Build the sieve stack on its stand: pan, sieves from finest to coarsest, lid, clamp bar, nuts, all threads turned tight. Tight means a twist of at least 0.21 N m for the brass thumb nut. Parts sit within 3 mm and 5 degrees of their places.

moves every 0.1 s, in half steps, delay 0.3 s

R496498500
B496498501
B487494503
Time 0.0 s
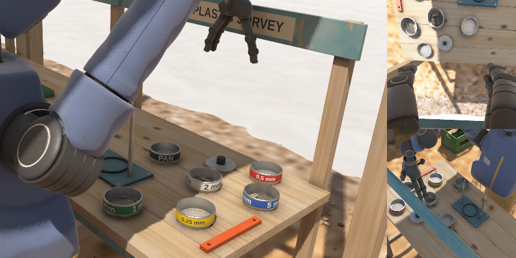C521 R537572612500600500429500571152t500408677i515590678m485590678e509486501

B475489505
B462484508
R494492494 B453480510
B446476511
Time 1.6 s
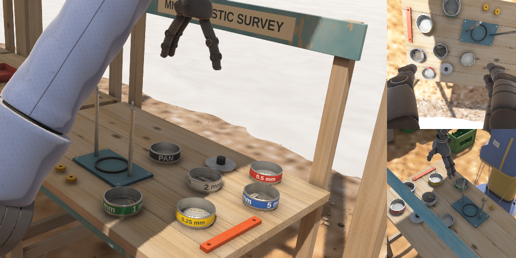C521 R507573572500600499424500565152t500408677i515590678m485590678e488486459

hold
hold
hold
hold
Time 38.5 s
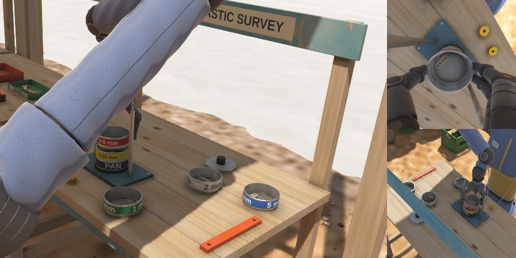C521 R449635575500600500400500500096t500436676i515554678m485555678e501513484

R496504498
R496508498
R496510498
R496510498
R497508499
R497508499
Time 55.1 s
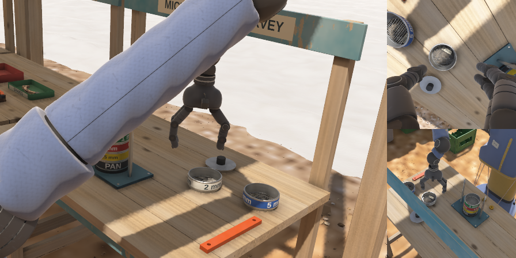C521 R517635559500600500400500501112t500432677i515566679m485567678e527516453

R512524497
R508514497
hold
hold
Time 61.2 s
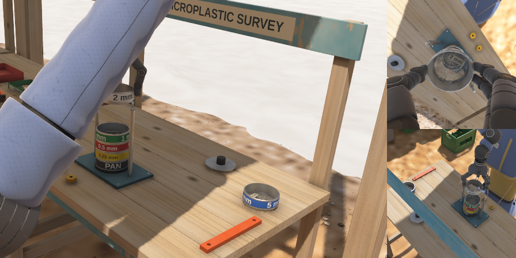C521 R450602574500600500400500501096t500437676i515555678m485557678e490495471

R494546499
R497530499
R497516499
R497506499
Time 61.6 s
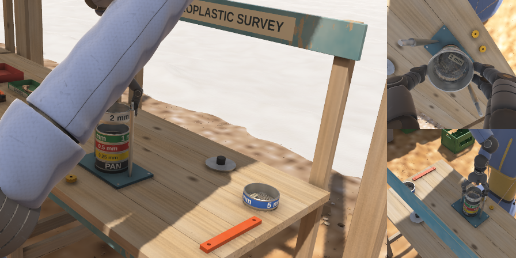C521 R449616575500600500400500501096t500437676i515555678m485557678e495502477

hold
hold
hold
R497500499
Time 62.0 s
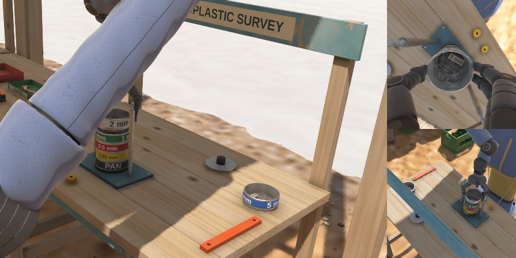C521 R449620575500600500400500501096t500437676i515555678m485557678e497505478

R498504501
R498508501
R497508499
R497508499
R497508499
R497510499
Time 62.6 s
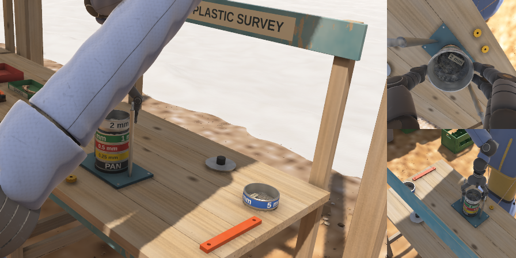C521 R449621575500600500400500501096t500437676i515555678m485557678e497505479

R497510499
R497506499
R497502499
hold
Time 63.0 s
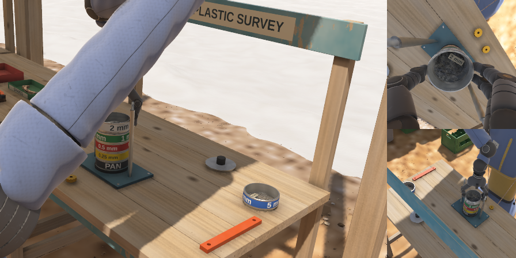C521 R449623575500600500400500501096t500437676i515555678m485557678e498507479

hold
Rt500506500i500494500m500496500
R497498499t500500501i500500501m500500501
Rt500498500i500502500m500502500
Rt500497500i500503500m500503500
Rt500497500i500504500m500504500
Rt500493500i500510500m500508500
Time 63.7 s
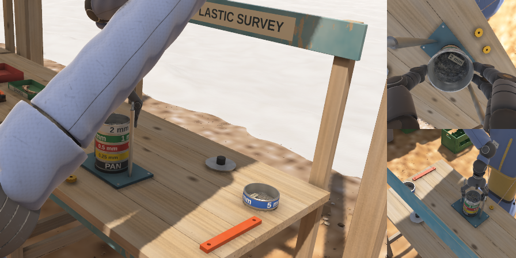C521 R449624575500600500400500501100t500435677i515557678m485559678e498507480

Rt500497500
hold
hold
R497492499t500501500
R497484499
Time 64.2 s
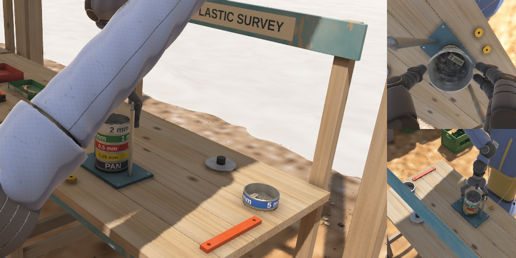C521 R449624575500600500400500501112t500431677i515566678m485566679e498507480

R500472500e495488489
R503462498
R511452495
R520444491
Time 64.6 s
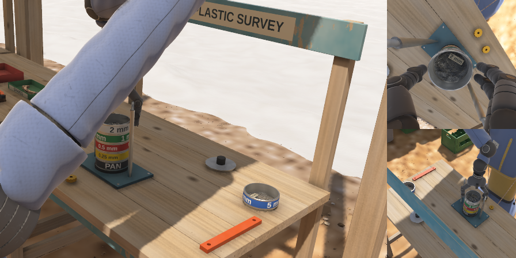C521 R449621575500600500400500501112t500432677i515567678m485566678e497506478

R533436488
R545428484e501468456
R557426481e501466451
R566428477
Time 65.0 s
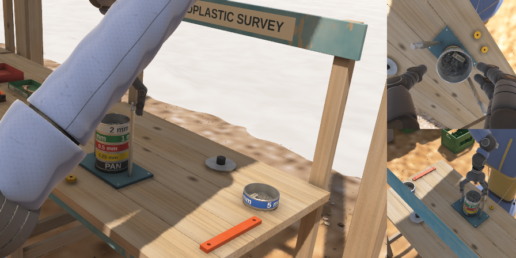C521 R454610573500600500400500501112t500432677i515567678m485566678e497500472

R579442474
R586456471
R591474470e523492456
R591490470e525498459
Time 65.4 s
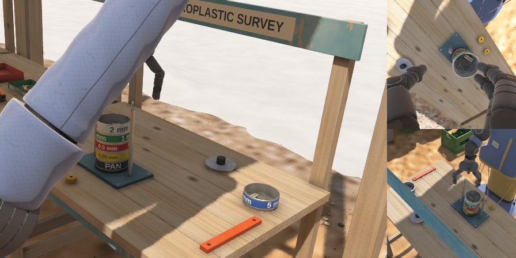C521 R468596568499600501400499501112t500432677i515567678m485566678e499494461

R592508469
R592522469
R591538470
R588548470e546528476
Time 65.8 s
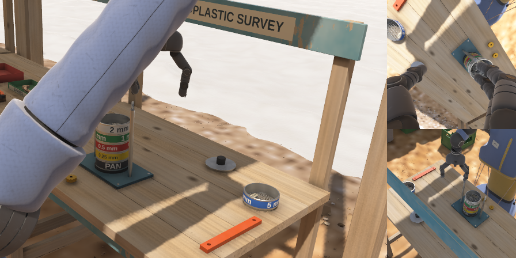C521 R488594562499600500400499501112t500432677i515567678m485566678e504493451

R588558470e548530478
R585564469e550536478
R585564472e551540480
R586566471e548540482
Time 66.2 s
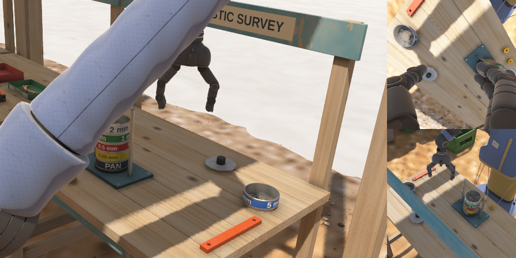C521 R505602556499600500400499501112t500432677i515567678m485566678e512497446

R586564471e551546483
R585564472e567566481
R585564472e565568483
R586564471
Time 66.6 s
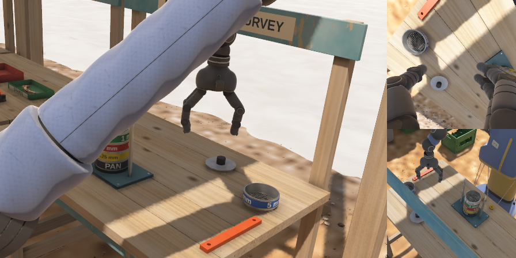C521 R527618549499600500400499501112t500432677i515567678m485566678e524506440

R580558472
R576556473e543556485
R564548476e546562486
R554542480
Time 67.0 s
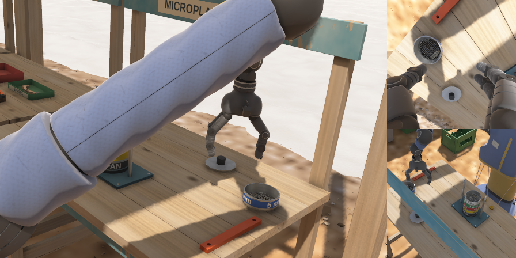C521 R545632543499600500400499501112t500432677i515567678m485566678e535517436

R543532485
R534522489
R522516493
R511510495
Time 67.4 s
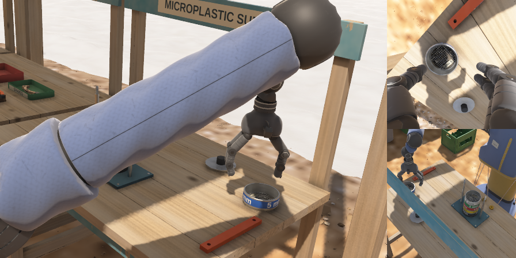C521 R556641539499600500400499501112t500432677i515567678m485566678e541525433

R502502496
hold
R497496499
hold
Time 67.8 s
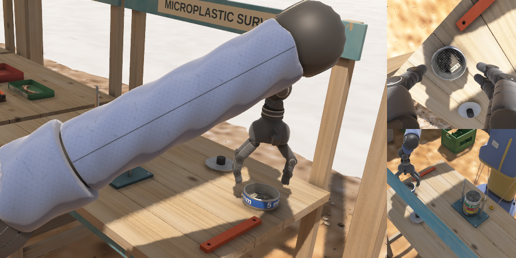C521 R561644538500600500400500501112t500432677i515567678m485566678e543528432

hold
R497504499
R499512498
R502524499
R502534499t500504500i500496500m500497500
R500540500t500505500m500496500e521542505
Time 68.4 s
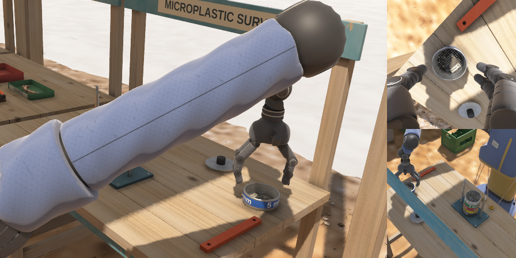C521 R561645538500600500400500501112t500432677i515567678m485566678e544529432

R499540498i500496500e527554504
R500530500t500503500i500495500m500496500e522544500
R497518499t500497500m500496500
R496506501i500495500m500496500
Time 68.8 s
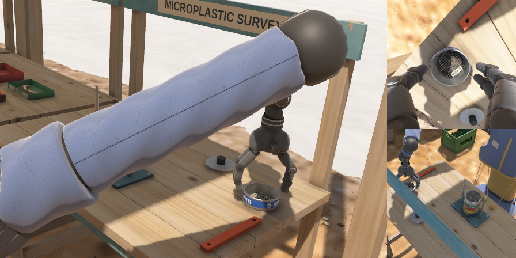C521 R562653538500600500400500501106t500435677i515564678m485564678e547536433

Ri500495500m500496500
R497498499i500495500m500496500
Ri500495500m500496500
Ri500495500m500496500
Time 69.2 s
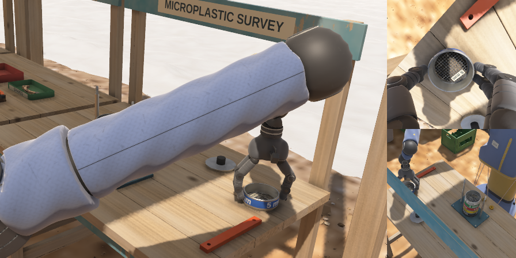C521 R562657538500600500400500501103t500433677i515558678m485559678e548538433

Ri500495500m500495500
Ri500495500
Ri500501500m500495500
Rt500509500i500499500m500499500
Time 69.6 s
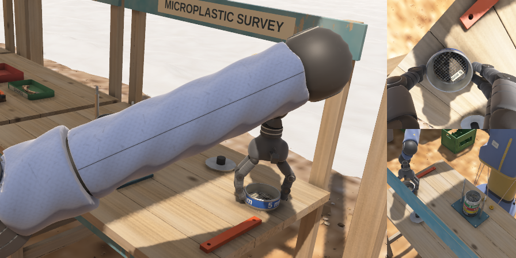C521 R562657538500600500400500501099t500432677i515554678m485555678e548538433

Rt500513501i500496500m500497500
Rt500516500i500492499m500494499
R496492501i500491499m500491499
R491486501t500513500i500489499m500489499
R483476504
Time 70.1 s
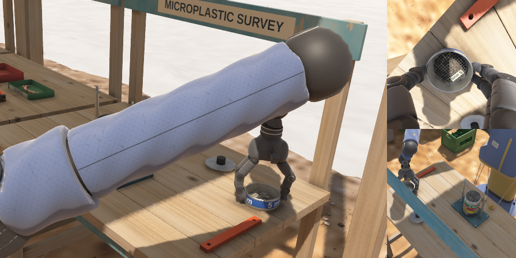C521 R562657538500600500400500501096t500436677i515554678m485555678e548538433

R476468507
R466458511
R458450514
R446440517
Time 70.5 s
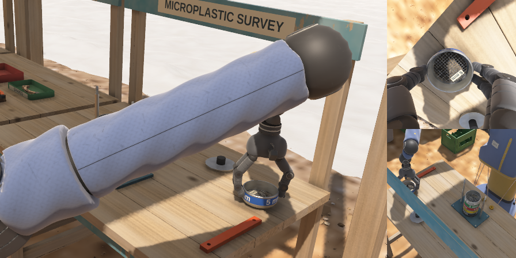C521 R560654538500600500400500501095t500436676i515554678m485555678e548537433

R436434519e478468515
R426428523e473462521
R420424525e470462523
R416426525e468460524
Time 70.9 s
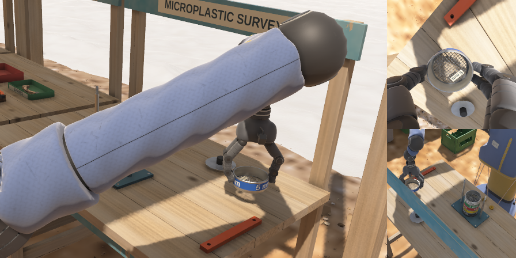C521 R549642542500600500400500501095t500436676i515554678m485555678e544530435

R417424527e452440525
R417424527e447438526
R414424526e452452525
R417428524e458460523
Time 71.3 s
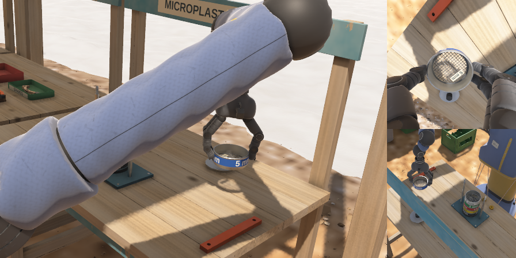C521 R535629546500600500400500501095t500436676i515554678m485555678e538523438

R419426526e441444523
R417424524e438442522
R416424525500498500500e445456522
R417426527e454468524
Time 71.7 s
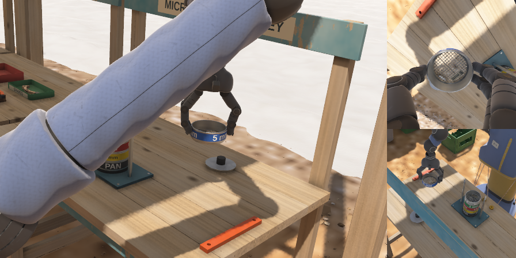C521 R516612553500600500400500501095t500436676i515554678m485555678e523507443

R417430527e439458524
R412432528e426450523
R410438527e433458526
R408450528e449476532
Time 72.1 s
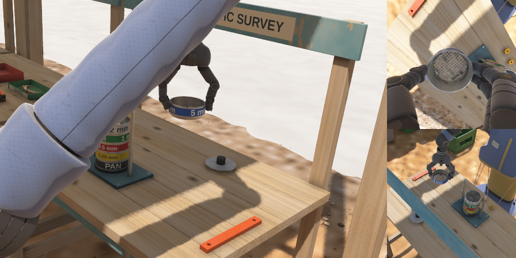C521 R499597558500600500400500500095t500436676i515554678m485555678e510496448

R406460529e457486536
R405470530e461494538
R402480530e462498540
R408500528e473506542
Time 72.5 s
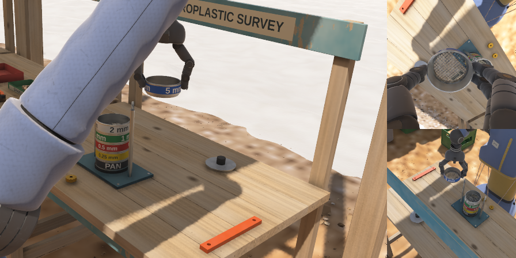C521 R483587564500600500400500500095t500436676i515554678m485555678e499489452

R416518525e484514544
R426536523e497522546
R436550519e506528544
R450562515e515534540
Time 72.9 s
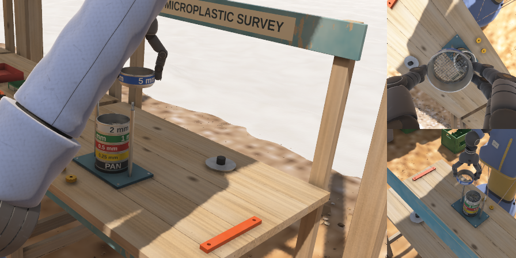C521 R461585571501600500400501500095t500436676i515554678m485555678e489488462

R462566511e522538536
R475568505e527538533
R485562503e528536527
R491554501e526532521
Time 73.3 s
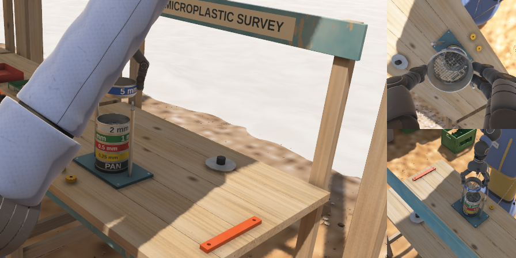C521 R451598574501600500400501500095t500436676i515554678m485555678e489494470

R494542502
R496528501
R497516499
R496506498
